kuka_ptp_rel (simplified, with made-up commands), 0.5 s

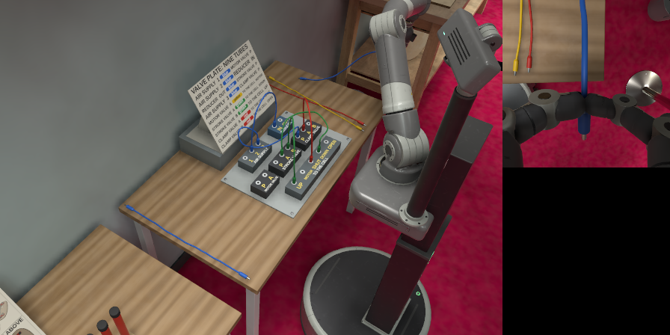R joints 36 44 -49 79 24 81 -25, 371 -596 1148, 22 -6 -97, -2 -100 6, 0, tips 0 -13 158, 30 96 176, 0 8 161, -30 95 177. Torso joints 861. Base. Camera -164 1181 2344, 39 -55 -74, -81 -58 0

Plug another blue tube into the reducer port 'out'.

PTP_REL {A1 -0.43, A2 -13.14, A3 0.41, A4 5.36, A5 5.22, A6 4.49, A7 -2.96}
GRIP(0.3)
